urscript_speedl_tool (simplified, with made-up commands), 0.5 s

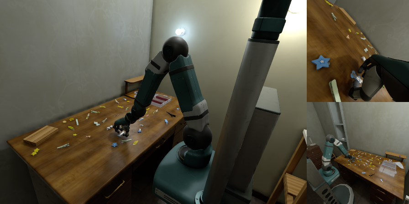R -141 589 818, 3 99 10, -85 -3 52, 15, tips 17 26 106, 17 68 107, 6 43 74. Base. Camera 1342, 3 41 91, 100 -8 0

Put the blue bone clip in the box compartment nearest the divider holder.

speedl(in_tool([0.002, -0.001, 0.014, 0.00, 0.00, 0.00]), a=5)
rq_move(215)
set_thumb([0.000, 0.000, 0.000])
set_index([0.000, 0.000, 0.000])
set_middle([0.000, 0.000, 0.000])
set_base([0.000, 0.000, 0.000])
